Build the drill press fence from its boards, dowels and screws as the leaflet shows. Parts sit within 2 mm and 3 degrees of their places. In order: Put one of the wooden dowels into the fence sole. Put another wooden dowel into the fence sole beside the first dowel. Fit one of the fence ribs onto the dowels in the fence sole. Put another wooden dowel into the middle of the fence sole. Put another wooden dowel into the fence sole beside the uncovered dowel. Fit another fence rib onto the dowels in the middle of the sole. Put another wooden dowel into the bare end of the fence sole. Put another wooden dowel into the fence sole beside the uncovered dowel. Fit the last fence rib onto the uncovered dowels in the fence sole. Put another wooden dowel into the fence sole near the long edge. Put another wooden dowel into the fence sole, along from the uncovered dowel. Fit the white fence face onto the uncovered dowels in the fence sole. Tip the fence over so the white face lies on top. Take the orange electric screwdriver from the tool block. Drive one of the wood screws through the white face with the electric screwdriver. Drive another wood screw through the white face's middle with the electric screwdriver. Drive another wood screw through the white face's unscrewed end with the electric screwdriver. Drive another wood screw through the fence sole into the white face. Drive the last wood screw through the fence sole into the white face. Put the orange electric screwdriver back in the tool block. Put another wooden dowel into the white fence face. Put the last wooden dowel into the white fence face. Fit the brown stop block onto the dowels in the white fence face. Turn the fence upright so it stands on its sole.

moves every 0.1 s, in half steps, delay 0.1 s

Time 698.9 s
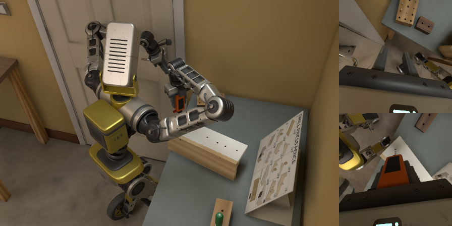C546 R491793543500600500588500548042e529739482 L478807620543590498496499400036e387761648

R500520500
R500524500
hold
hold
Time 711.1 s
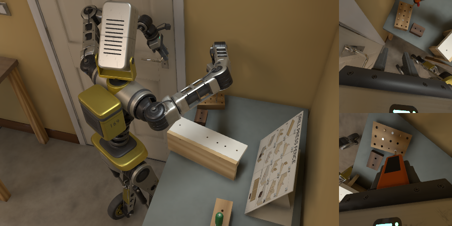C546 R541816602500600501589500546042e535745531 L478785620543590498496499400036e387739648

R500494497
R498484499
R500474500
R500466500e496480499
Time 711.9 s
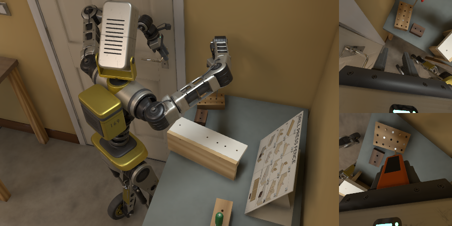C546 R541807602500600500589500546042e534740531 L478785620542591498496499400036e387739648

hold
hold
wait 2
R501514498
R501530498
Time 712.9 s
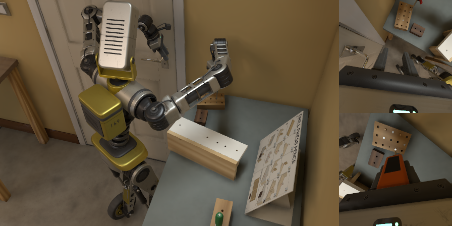C546 R541812601500600500589500546042e535742531 L478785620542591498496499400036e387739648

R500506500
hold
hold
hold
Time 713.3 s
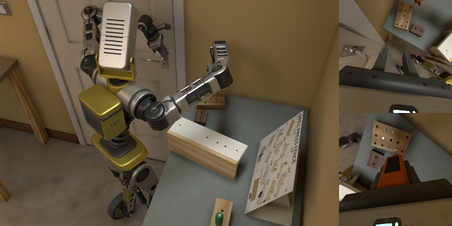C546 R541814601500600500589500546042e535744531 L478785620542591498496499400036e387739648

R499498502
R499500502
R500502500
R500504500
R500506500
R500508500
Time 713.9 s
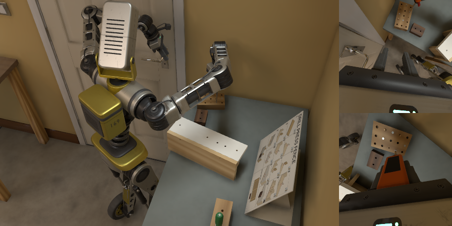C546 R541815602500600500589500546042e535744531 L478785620542591498496499400036e387739648

R500510500
R500514497
hold
hold
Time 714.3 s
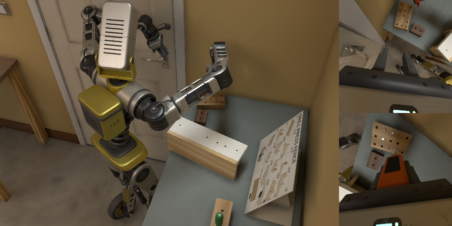C546 R541816602500600501589499546042e535745532 L478785620543590498496499400036e387739648

R501504498
R501494498
R500484500
R497474500
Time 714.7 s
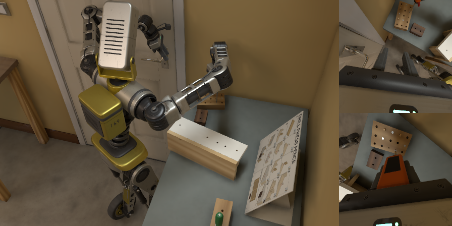C546 R541815602500600500589500546042e535744531 L478785620542591498496499400036e387739648

R497468500
R500464500
R503460500
R500460500
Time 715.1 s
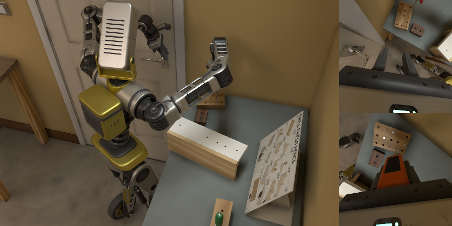C546 R541809602500600500589500546042e534742531 L478785620542591498496499400036e387739648

R500472500
hold
R500498500
hold
hold
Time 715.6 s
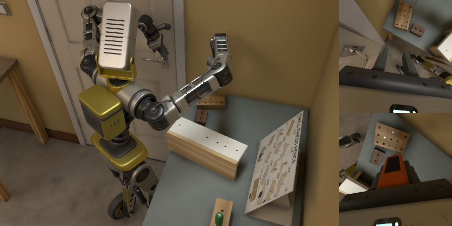C546 R541804602500600500589500546042e534740530 L478785620542591498496499400036e387739648

hold
hold
R500500500
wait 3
R498482499
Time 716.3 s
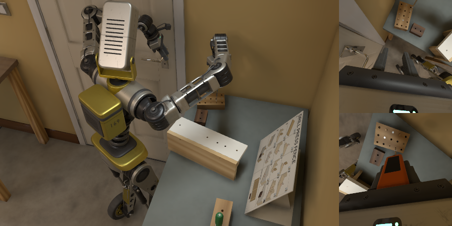C546 R541805602500600500589500546042e534740530 L478785620542591498496499400036e387739648

R498466499
R500452500498498499500
R501446496498496496500
R496434475498492496500e494458477
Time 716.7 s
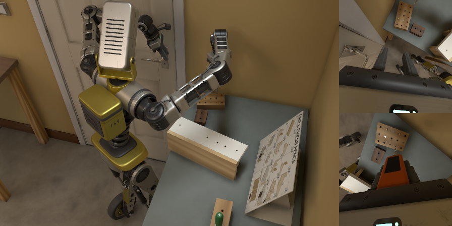C546 R541796601501600499588500547042e533736530 L478785620542591498496499400036e387739648

R489426449496490495500
R485434424495490497500
R483450410494490498500
R480462403496490499500
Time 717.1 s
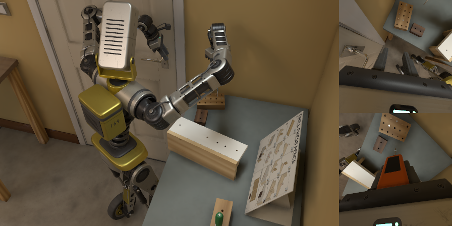C546 R539784589504600497585498553042e533728521 L478785620543590498496499400036e387739648

R477466401497490500500
R476468398496488502500e508486405
R476470398498488503500e502492406
R476472398498486503500e500502405
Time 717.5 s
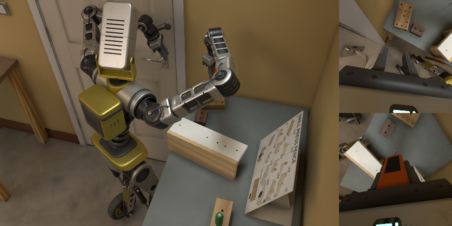C546 R534777568504600496580499560042e536724501 L478785620543590498496499400036e387739648

R478474399498486503500e498512406
R478474399499484504500e495520406
R476476398499482504500e492528404
R476480398502480504500e488538406
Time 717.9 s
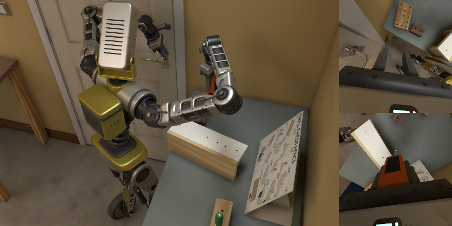C546 R529772547502600496573501569042e536726480 L478785620542590498496499400036e387739648

R475490400502480504500e484548408
R478512409502478504500
R483534427502478504500
R490548459502480504500
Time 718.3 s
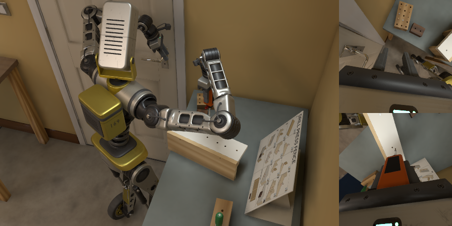C546 R524772527501600499561500579042e532737461 L478785620542590498496499400036e387739648

R496548485500484503500
R498530499
hold
hold
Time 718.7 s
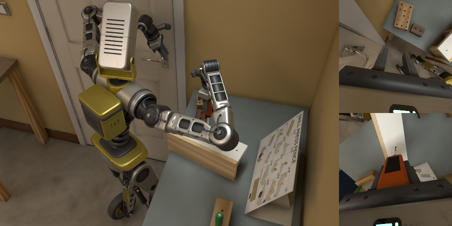C546 R523780523499600500554501584042e531745454 L478785620542591498496499400036e387739648

hold
R500508500
R500520500503500500500
R498520499
R500512500
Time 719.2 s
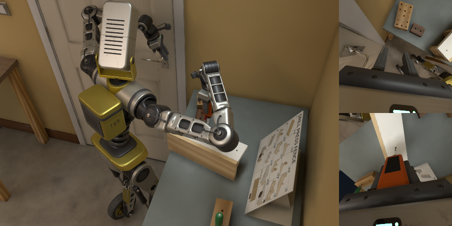C546 R523782523500600500554500584042e531746454 L478785620542591498496499400036e387739648

R500508500
R500510500
R500512500
R500514500
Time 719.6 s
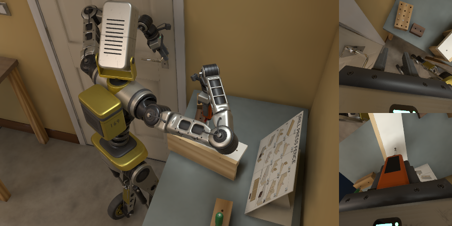C546 R523785523500600501554500584042e531748453 L478785620542591498496499400036e387739648

R500514500
R500514500
R500512500
R500512500
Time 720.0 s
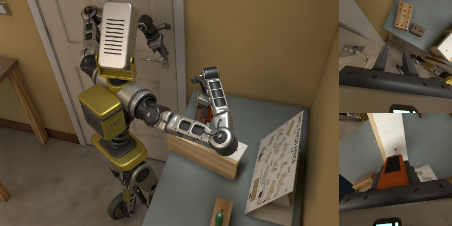C546 R523789523499600501554500584042e531749453 L478785620542591498496499400036e387739648

R500510500
R498514499
R498520499
R500524500
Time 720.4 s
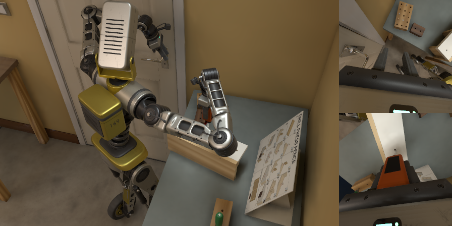C546 R523790523500600501554499584042e531750452 L478785620543590498496499400036e387739648

R501526498
hold
R501526498
hold
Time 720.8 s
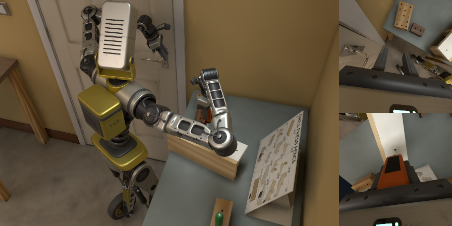C546 R523790523500600501553499585042e531750452 L477785620543590498496499400036e387739648

hold
hold
R501526498
hold
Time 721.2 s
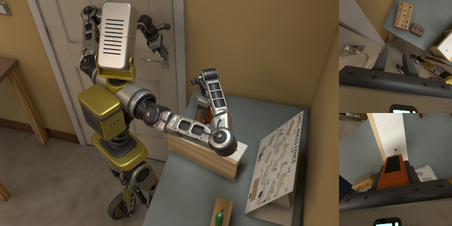C546 R523790523500600500553500585042e531750453 L477785620543590498496499400036e387739648

hold
R502524501
R502524501
hold
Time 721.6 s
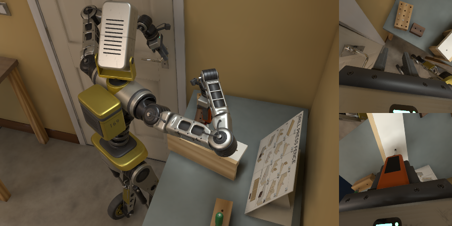C546 R523791523500600500553500585042e531750452 L477785620543590498496499400036e387739648

R503524500
hold
hold
R500524500
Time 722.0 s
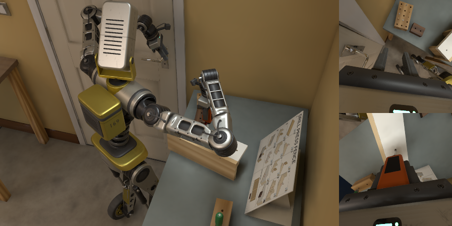C546 R523791523500600500553500585042e531750452 L477785620543590498496499400036e387739648

hold
hold
R503522500
R503522500
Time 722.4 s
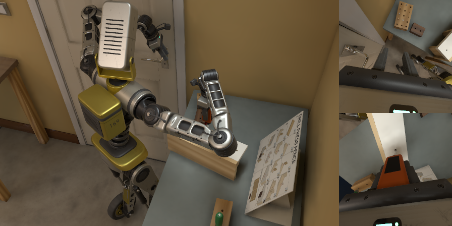C546 R523792523500600500553500585042e531750452 L477785620543590498496499400036e387739648

hold
R502522501
hold
hold
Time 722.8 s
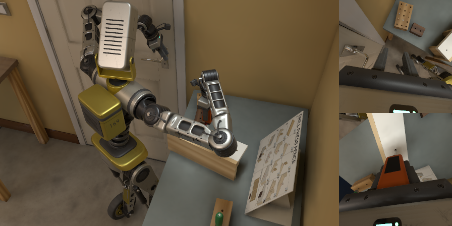C546 R523792523500600500553500585042e531750452 L477785620543590498496499400036e387739648

R500522500
hold
hold
R503520500
